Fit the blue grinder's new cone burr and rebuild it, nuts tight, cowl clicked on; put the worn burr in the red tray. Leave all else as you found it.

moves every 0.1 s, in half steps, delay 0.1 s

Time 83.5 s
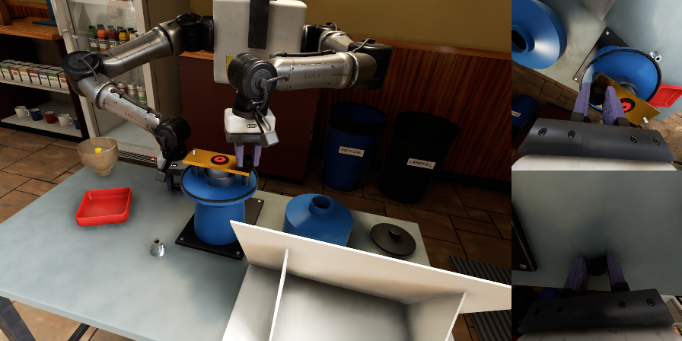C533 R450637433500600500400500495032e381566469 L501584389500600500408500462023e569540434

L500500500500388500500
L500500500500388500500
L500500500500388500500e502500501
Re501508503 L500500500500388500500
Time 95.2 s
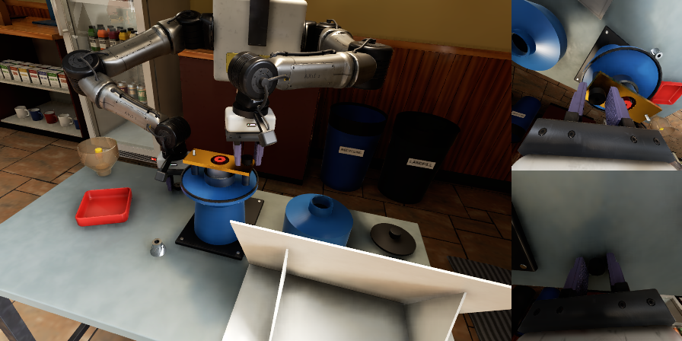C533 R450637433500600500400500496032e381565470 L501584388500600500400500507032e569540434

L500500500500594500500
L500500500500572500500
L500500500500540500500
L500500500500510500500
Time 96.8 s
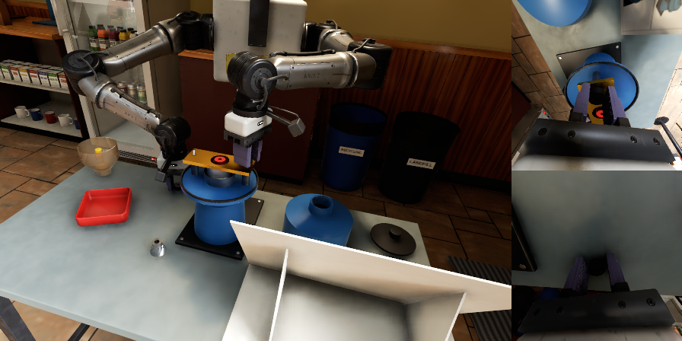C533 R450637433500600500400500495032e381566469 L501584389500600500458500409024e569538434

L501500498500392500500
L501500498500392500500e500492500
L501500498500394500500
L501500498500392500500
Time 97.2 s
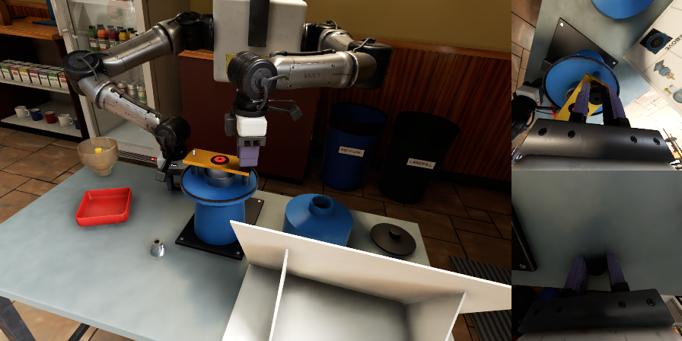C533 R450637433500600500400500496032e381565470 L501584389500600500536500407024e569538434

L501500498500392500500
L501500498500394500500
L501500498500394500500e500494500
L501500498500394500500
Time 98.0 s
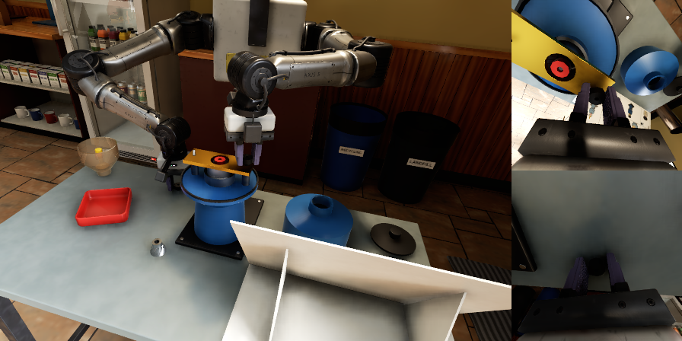C533 R450637433500600500400500496032e381565470 L501584389500600500592500538024e569538434

L500498500500394500500
L500500500500396500500e502496501
Re499506502 L500500500500410500500
L500498500500432500500
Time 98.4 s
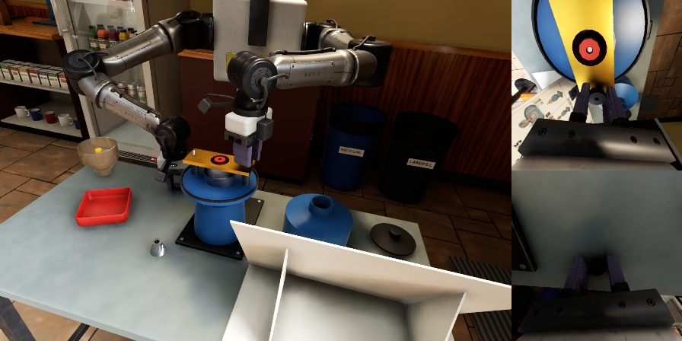C533 R450637433500600500400500496032e381565470 L501583389500600500540500592024e569537434

L500496500500462500500
L500492500500486500500
hold
hold
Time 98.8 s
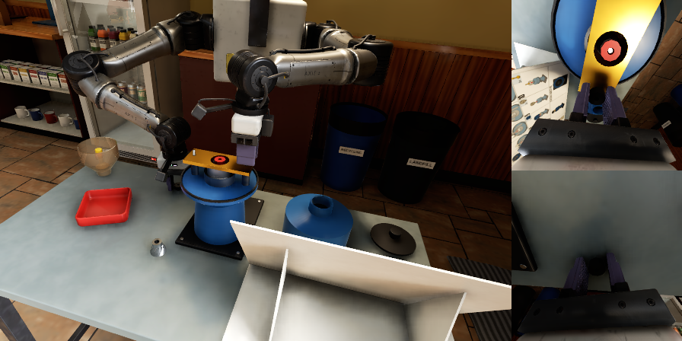C533 R450637433500600500400500495032e381566470 L501582389500600500516500599024e569537434

L500500500
hold
L500498500
L501484498
L506470497500504500500e503476502
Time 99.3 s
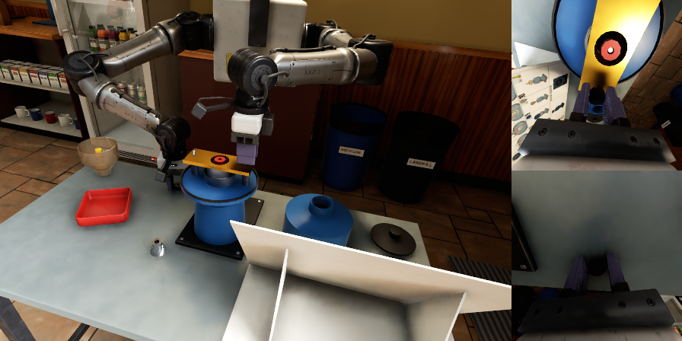C533 R450637433500600500400500496032e381566470 L501581389500600500516500599024e569536434

L530474492500510500500
L556492487500516500500
L582516479500526500500
L598532476500536500500
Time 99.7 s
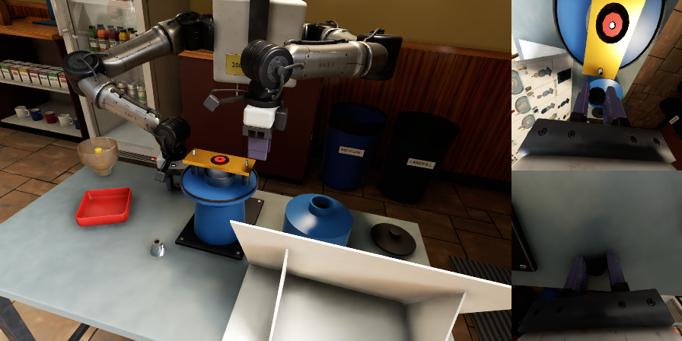C533 R450637433500600500400500496032e381566470 L512579385500600500529500596024e577535435

L603544475500548500500
L601550474500556500500e565520515
L599554475500566500500
L597556474500574500500
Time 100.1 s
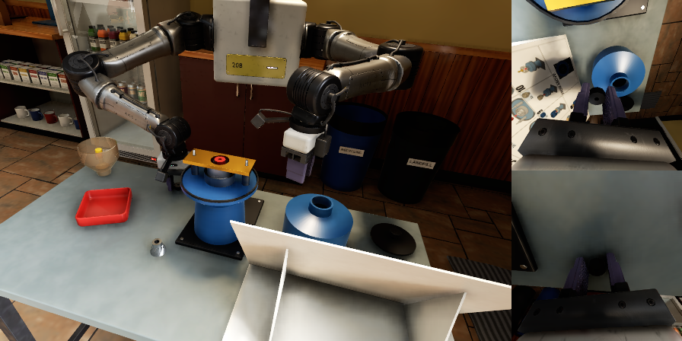C533 R450637433500600500400500496032e381566470 L534590380500600500565500576024e591540438

L596560475499582497500
L594562474498584499500
L593564476500584500500
L590566477500580500500e527526514
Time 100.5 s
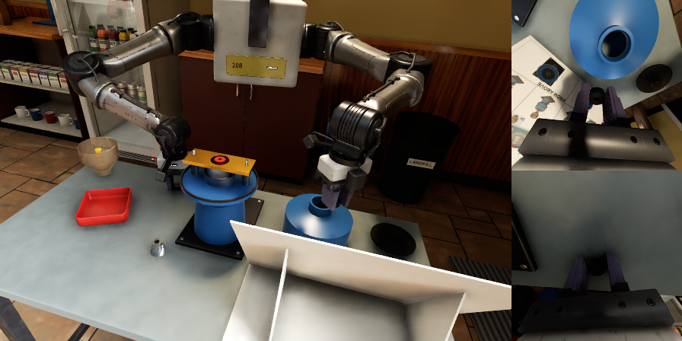C533 R450637433500600500400500496032e381566470 L554603374500600500597500525024e600548441

L588568477498574499500
L586572476498566499500
L582578479500554500500
L574582481500544500500
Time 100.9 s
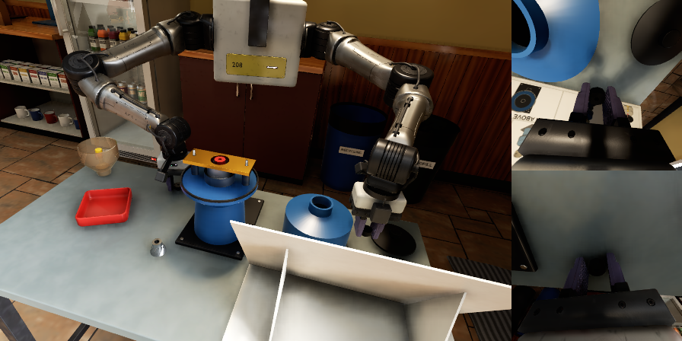C533 R450637433500600500400500496032e381566470 L573619369500600500597500477024e603555443

L558580485498534499500
L538572490498526499500
L517556494500516500500
L504538498500508500500
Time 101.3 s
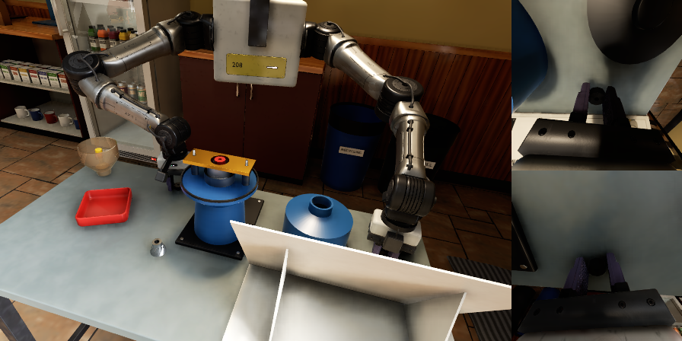C533 R450637433500600500400500496032e381566470 L582634367500600500591500458024e599564444

L499522497
L498512499
L500504500
hold
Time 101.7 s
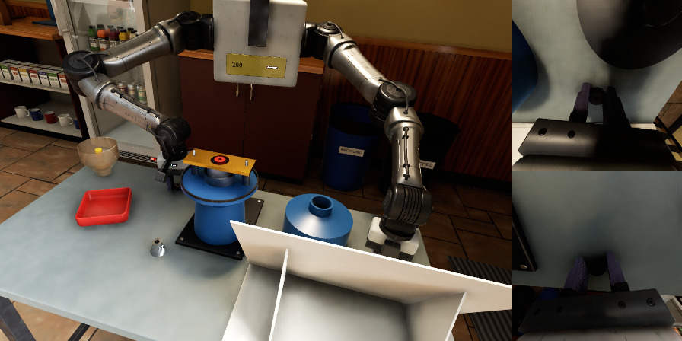C533 R450637433500600500400500496032e381566470 L582637367500600500590500457024e597566443

hold
L499500502
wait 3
L500500500500500500510
L500500500500500500508
hold
hold
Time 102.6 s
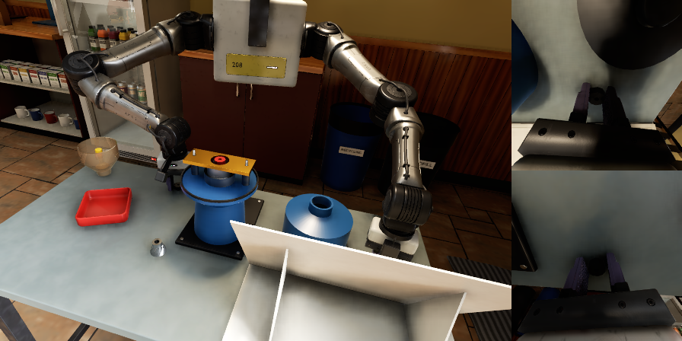C533 R450637433500600500400500496032e381566470 L582637367500600500590500457026e597566443

hold
hold
L500492500
L500472500
L497446501500502500500
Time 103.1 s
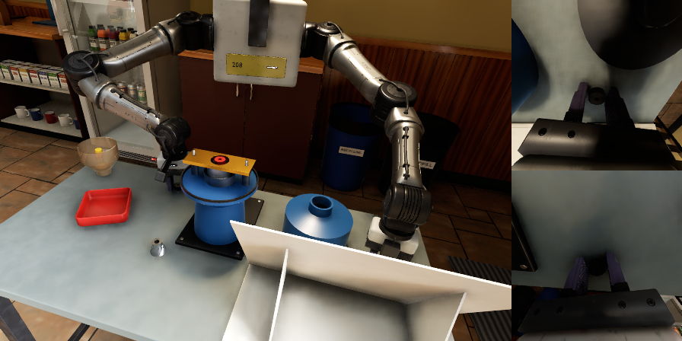C533 R450637433500600500400500496032e381566470 L582636367500600500590500457032e599565444

L487420502500508500500
L471402506500516500500
L445400514500522500500e521448501
L426408519500528500540e508446495
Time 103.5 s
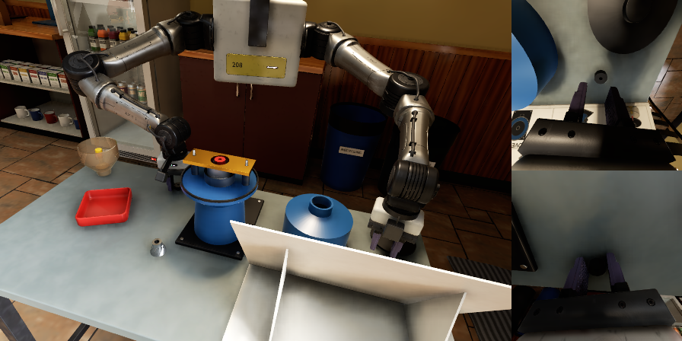C533 R450637433500600500400500496032e381566470 L578618368500600500586500450032e605555444

L412418523502536501500
L404426525502542501500
L399432526500548500500
L395440529500552500500
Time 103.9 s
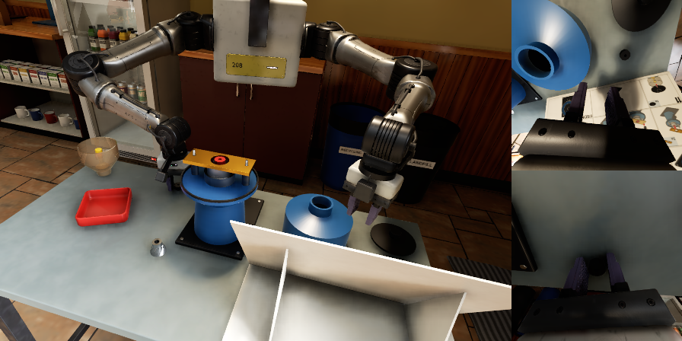C533 R450637433500600500400500496032e381566470 L559600373500600500569500428036e601546442

L393444528500556500500
L390448528502560501500e446470477
L388452529502560501500e439470478
Re500496500 L388456529500556500500e432474481
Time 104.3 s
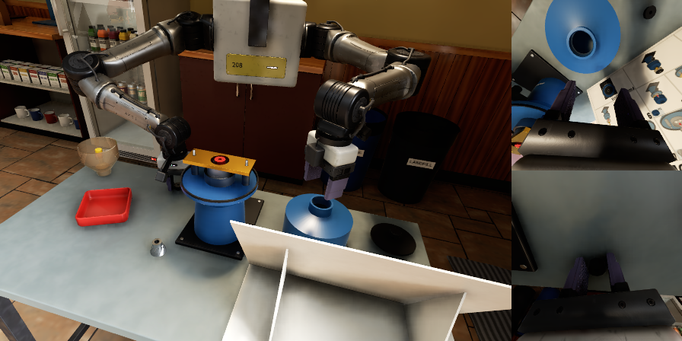C533 R450637433500600500400500496032e381566470 L535588379500600500532500405072e591540438

L387460531500552500500
L387466531500546500500
L383468529500540500500
L386474528500534500500
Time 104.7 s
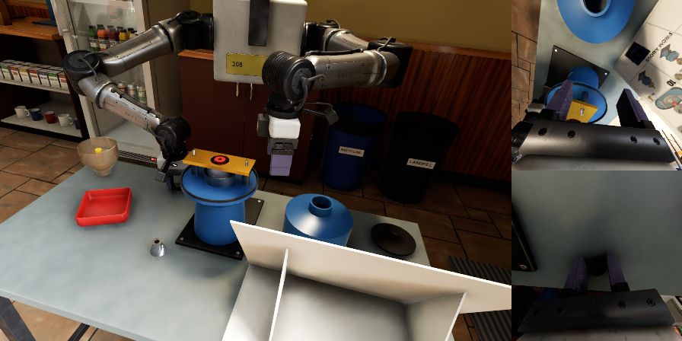C533 R450637433500600500400500496032e381565470 L510580386500600500495500400072e574537434

L393484528500526500500e416486497
L410494523500518500500e427490501
L436506518500512500500e446502501
L462512510500508500500e468506502
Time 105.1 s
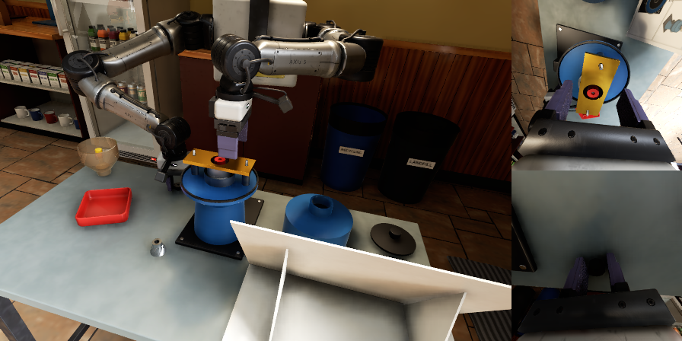C533 R450637433500600500400500496032e381565470 L489577392500600500477500403072e558535434

L484514504
L496508502
L500502500
hold
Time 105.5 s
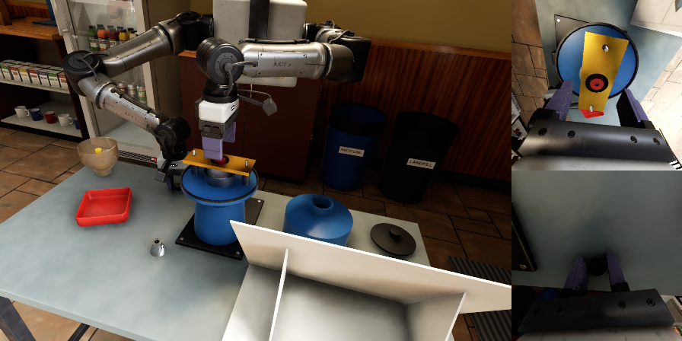C533 R450637433500600500400500495032e381566470 L486579393500600500475500403072e556536434

hold
hold
hold
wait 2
L500522500500502500500
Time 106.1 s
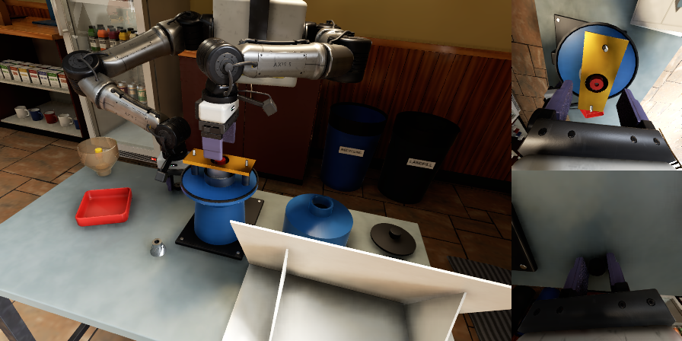C533 R450637433500600500400500496032e381566470 L486579393500600500475500403072e556536434

L502546501
L501554503
L501546503
L500532500
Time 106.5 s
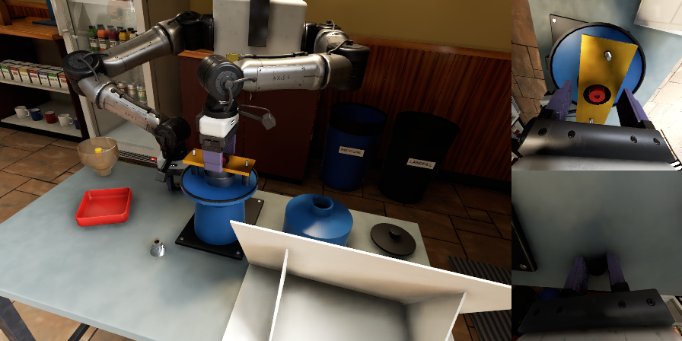C533 R450637433500600500400500496032e381566470 L486589393500600500474500403072e556542434

L501518498
hold
L500502500
L500500500500500500475
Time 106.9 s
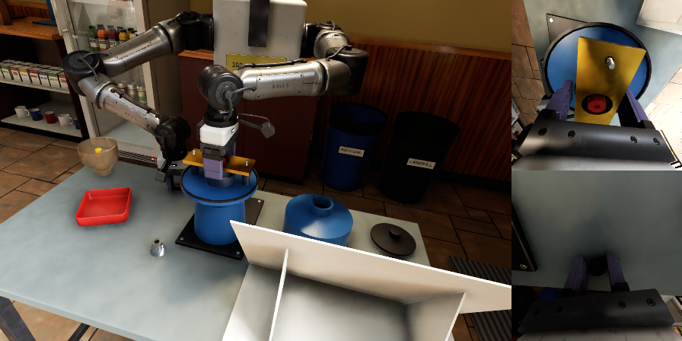C533 R450637433500600500400500496032e381566470 L486592393500600500474500403072e556543434

hold
hold
hold
hold
hold
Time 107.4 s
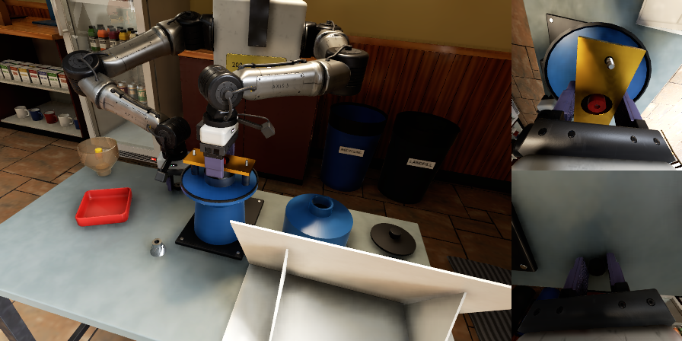C533 R450637433500600500400500496032e381566470 L486592393500600500474500403058e556543434

hold
hold
R500478500 L500478500
R500454500500504500500 L500454500
R504428493500528500500e495486501 L498430499e500456500
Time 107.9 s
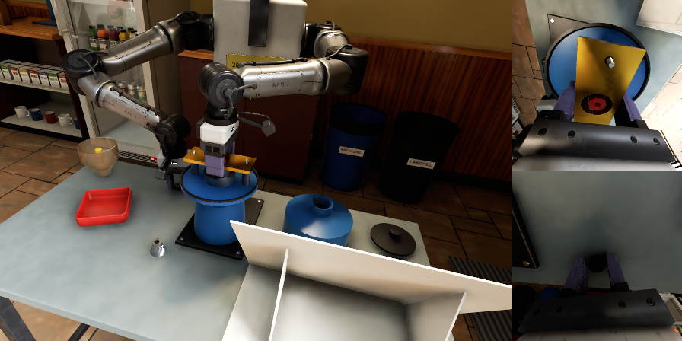C533 R450632433500600500400500497032e380564470 L486587393500600500474500403058e556541434

R511412486500556500500e498468492 L502420501499502502500
R518412478500580500500 L524428507500504500500
R524416470500596500500 L550442513500508500500
R530432469502602501500 L583462521500514500500
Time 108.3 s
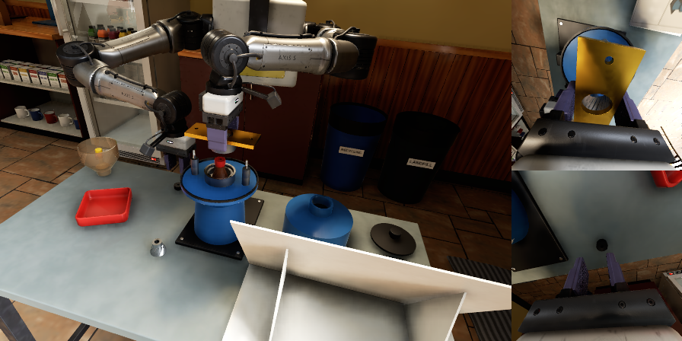C533 R453614429500600500413500549032e381558467 L491573394500600500471500404058e562533434

R531442472502604501500 L607476531500518500500
R527452474500604500500e523484477 L619490535501524498500e624498518
R521458475500606500500e521484480 L619498535503528499500e619500526
R520460474500604500500e521488480 L616502536502530501500e620506533
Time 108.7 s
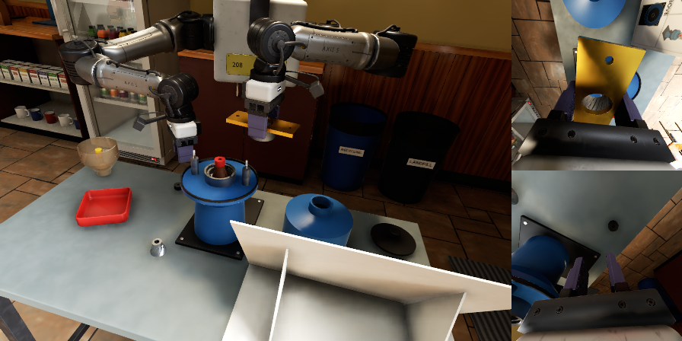C533 R459603423500600500473500596032e387555461 L515570401500600500455500411058e588532437

R519464476500604500500e523492481 L616504536500528500500e611508540
R523466477500604500500e523492481 L609508532500522500500e602510544
R520466477500606500500e523492481 L597508529501516498500e587510542
R521466475500606500500e525490482 L571506521501510498500e562506537
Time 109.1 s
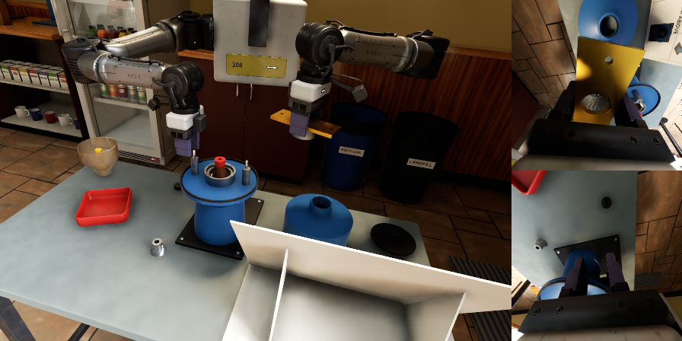C533 R463595418500600500549500587032e392553457 L538572409500600500441500419058e610534446

R520468474500604500500e525490482 L546504513e540500526
R520468474500604500500e528486480 L525502505500502500500
R521468475500604500500 L512498503
R523468472500604500500 L504498500
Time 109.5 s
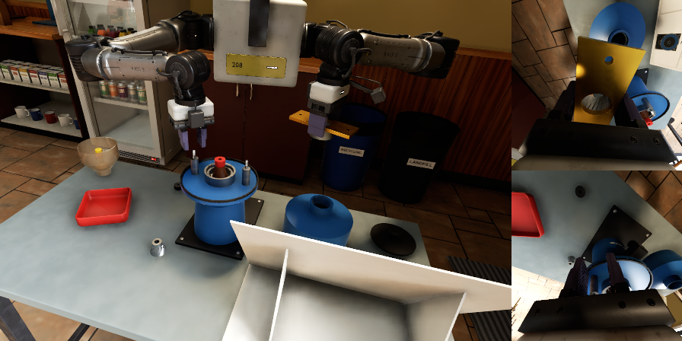C533 R468588413500600500596500528032e397550453 L545573411500600500439500421058e616535450

R524468470500606500500
R528464468500606500500 L501498498
R532464465500604500500
R538462460499604502500e549478476
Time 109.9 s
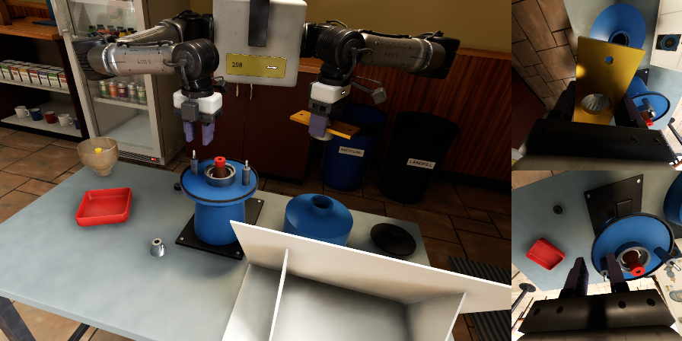C533 R474580406500600500588500452032e405548448 L545573411500600500439500421058e616535450

R542464453499602502500e557472473
R547472449500590500500
R546486450498576499500
R533506464498556499500
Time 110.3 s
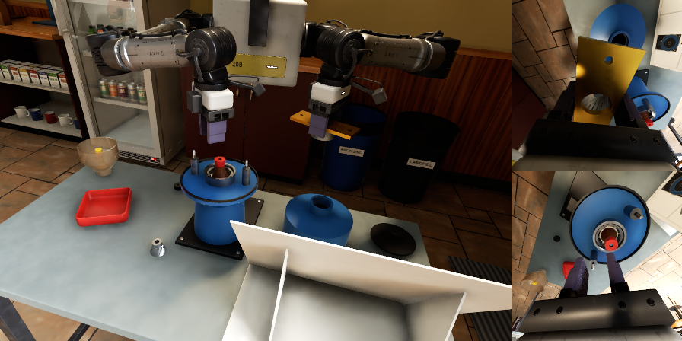C533 R483575396500600500538500408032e418543443 L545573410500600500439500421058e616535450

R517524480500538500500
R505524491500522500500
R501514498498512499500
R501506498
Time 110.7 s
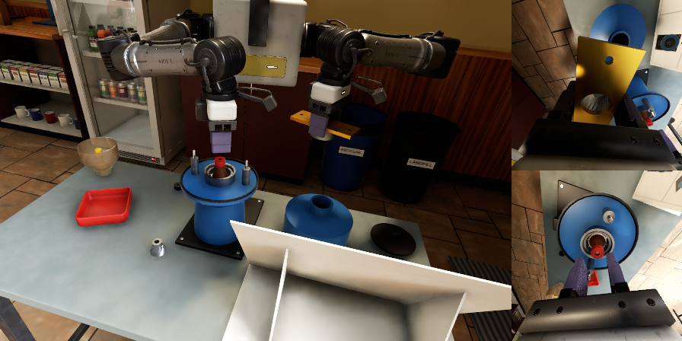C533 R486579393500600500519500402032e422546442 L545573411500600500439500421058e616535450

hold
hold
R500500500
hold
hold
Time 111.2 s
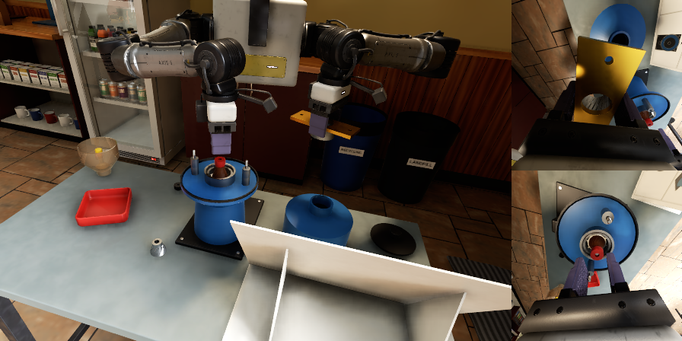C533 R486579393500600500518500402032e422546442 L545573411500600500439500421058e616535450

hold
R498518499
R498538499
R500544500
R500536500
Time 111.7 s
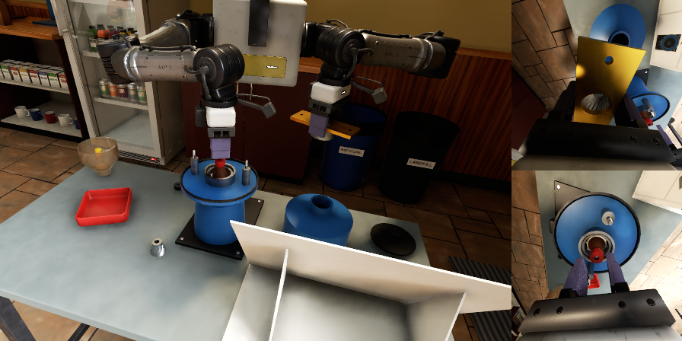C533 R485584393500600500519500402032e421550442 L545573411500600500439500421058e616535450

R500522500
R500512500
R500506500
hold
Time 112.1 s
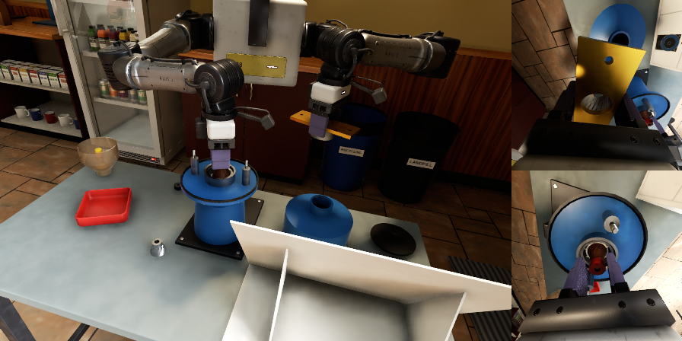C533 R485589393500600500519500402032e421552443 L545573410500600500439500421058e616535450

hold
R501498498502500501482
hold
hold
